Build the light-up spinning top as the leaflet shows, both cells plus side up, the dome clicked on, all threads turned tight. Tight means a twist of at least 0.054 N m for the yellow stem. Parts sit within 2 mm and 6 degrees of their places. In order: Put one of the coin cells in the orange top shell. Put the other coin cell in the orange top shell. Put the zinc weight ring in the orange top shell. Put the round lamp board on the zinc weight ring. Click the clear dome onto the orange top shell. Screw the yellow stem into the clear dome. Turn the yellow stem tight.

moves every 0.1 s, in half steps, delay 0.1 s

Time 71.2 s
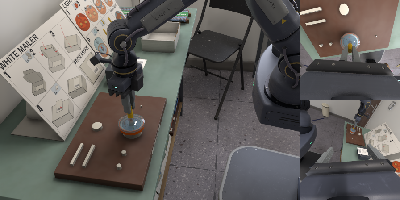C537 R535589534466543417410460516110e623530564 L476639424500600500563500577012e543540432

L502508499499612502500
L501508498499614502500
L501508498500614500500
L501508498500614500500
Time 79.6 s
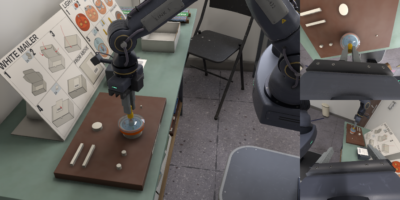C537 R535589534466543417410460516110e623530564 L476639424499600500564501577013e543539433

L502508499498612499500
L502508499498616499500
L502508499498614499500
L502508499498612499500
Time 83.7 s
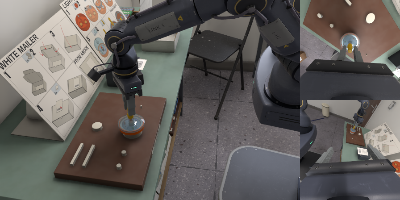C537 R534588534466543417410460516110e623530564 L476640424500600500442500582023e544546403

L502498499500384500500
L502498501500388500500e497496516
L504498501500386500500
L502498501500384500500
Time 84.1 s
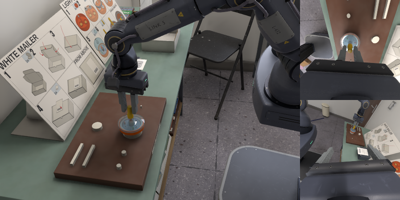C537 R534589534466543417410460516110e623530564 L476639424500600500401500514023e544544407

L502498501500386500500
L502498501500384500500
L502500501500384500500
L502498501500384500500
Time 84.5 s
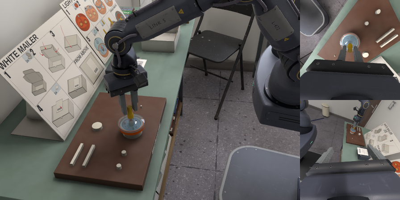C537 R534588534466543417410460516110e623530564 L476639424500600500422500438023e544543412

L502498501500386500500
L502498499500386500500
L502500499500386500500
L502500501500386500500
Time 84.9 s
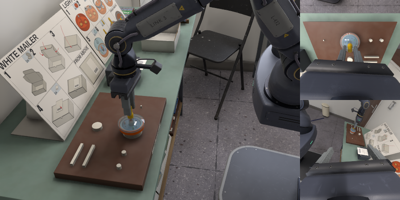C537 R534588534466543417410460516110e623530564 L476639423500600500490500400023e544541416

L502498501500384500500
L502498501500386500500
L502498501500384500500
L502498501500386500500
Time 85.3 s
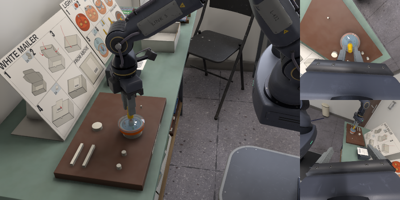C537 R534588534466543417410460516110e623530564 L476640424500600500566500425023e543540422

L502498501500388500500
L502498499500386500500
L502498501500386500500
L502498501499386502500
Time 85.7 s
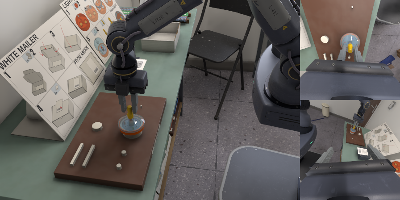C537 R534588534466543417410460516110e623530564 L476639424500600500599500486023e543540426

L502500501499386502500e498500527
L502500499500386500500
L502498499500386500500
L502498501500384500500
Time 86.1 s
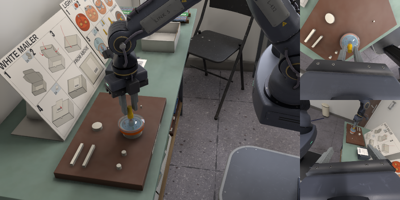C537 R534588534466543417410460516110e623530564 L476640424500600500572500569023e543540434

L502498501500384500500
L502500499500396500500
L501498498500430500500
L502498501500472500500
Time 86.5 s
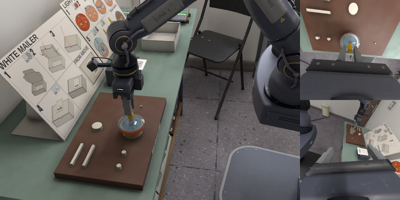C537 R534588534466543417410460516110e623530564 L476639424500600500511500599023e542541439

hold
hold
L502500499500500500477
hold
hold
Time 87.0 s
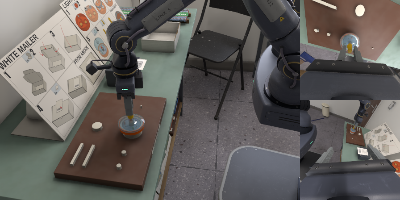C537 R534588534466543417410460516110e623530564 L476639424500600500498500600023e542541440

hold
hold
hold
L502498499500504500500
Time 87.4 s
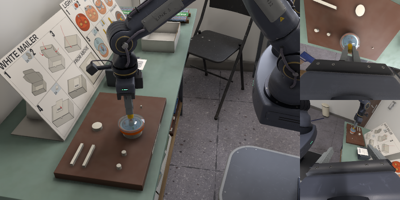C537 R534588534466543417410460516110e623530564 L476640424500600500498500600012e542541440

L502504499500516500500
L502510499500534500500
L502512501498568499500
L502512501498598499500
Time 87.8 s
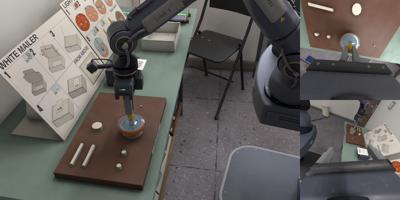C537 R535588534466543417410460516110e623530564 L476640424499600500515500599012e542541439

L502512501500614500500
L502512501500614500500
L502512501500618500500
L502512501500616500500
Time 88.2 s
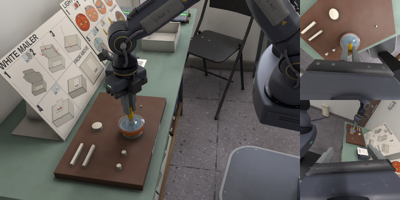C537 R535589534466543417410460516110e623530564 L476640424499600500586501551012e543540431

L502512501500616500500
L502512501500618500500
L502512501500618500500
L502512501500618500500
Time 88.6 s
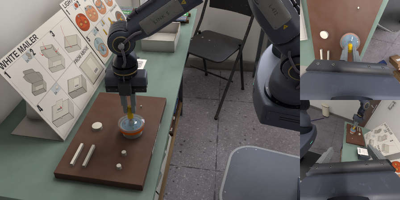C537 R535589534466543417410460516110e623530564 L476640424500600500596500472012e543540425

L502512501500616500500
L502512501500618500500
L502512501500616500500
L502512501500618500500
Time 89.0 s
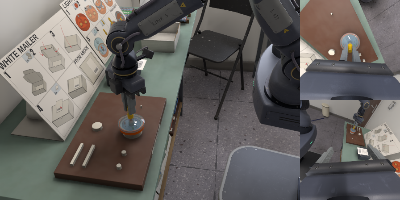C537 R535588534466543417410460516110e623530564 L476640424500600500555500416012e543541421

L502512501502618501500
L502512501502618501500
L502512501500618500500
L502512501500616500500
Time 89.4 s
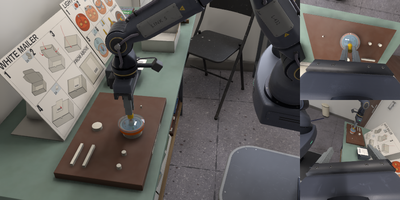C537 R535588534466543417410460516110e623530564 L476640424500600500467500406012e543542414

L502512501500618500500
L502512501502618501500
L502512501502616501500
L502512501500612500500
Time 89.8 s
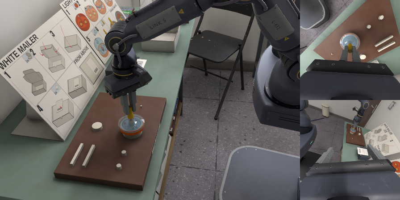C537 R535588534466543417410460516110e623530564 L476640424500600500413500451012e543543411

L502512501500588500500
L502512501500560500500
L502512501500542500500
L502512501500540500500
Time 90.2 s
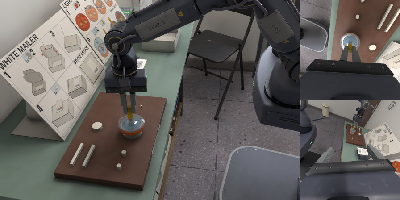C537 R535588534466543417410460516110e623530564 L476640424500600499400500508012e543545407

L502512501502540501500
L502512501502544501500
L502512501500568500500
L502512501500590500500
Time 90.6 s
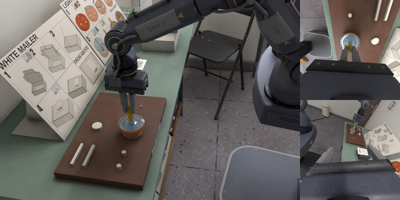C537 R535588534466543417410460516110e623530564 L476640424500600499409500541012e543545405

L502512501500574500500
L502512501500540500500
L502512501500520500500
L502512501500514500500
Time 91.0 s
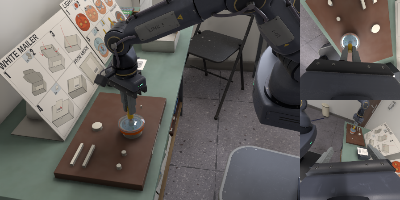C537 R535588534466543417410460516110e623530564 L476640424500600499429500571012e543546403

L502512501500514500500
L502512501500516500500
L502512501500526500500
L502512501500534500500
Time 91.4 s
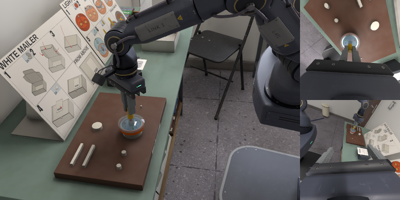C537 R535588534466543417410460516110e623530564 L476640424500600499439500579012e543547403

L502512501500540500500
L502512501500540500500
L502512501500532500500
L502512501500520500500
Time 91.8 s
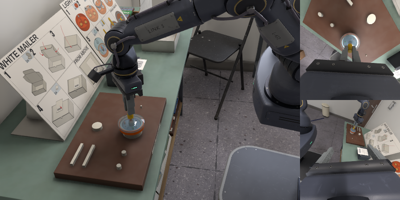C537 R535588534466543417410460516110e623530564 L476640424500600499461501592012e543547402

L502512501500516500500
L502512501500514500500
L502512501500514500500
L502512501500514500500
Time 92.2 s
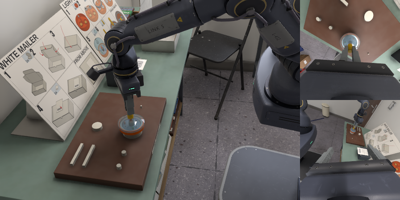C537 R535588534466543417410460516110e623530564 L476640424500600499469501595012e543548401

L502512501500516500500
L502512501500516500500
L502512501500514500500
L502512501500514500500
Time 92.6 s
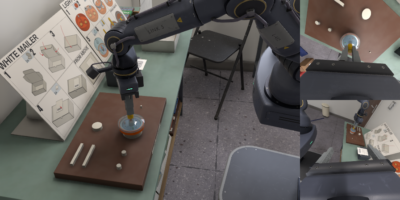C537 R535588534466543417410460516110e623530564 L476640424500600499480501598012e543548401

L502512501500514500500
L502512499500516500500
L502512499500516500500
L502498501500494500500
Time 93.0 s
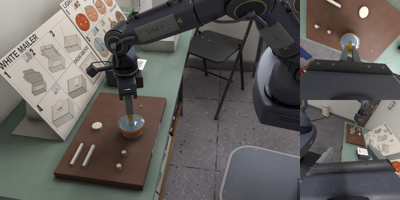C537 R534588534466543417410460516110e623530564 L476640424500600499490500599012e543548400

hold
hold
hold
hold
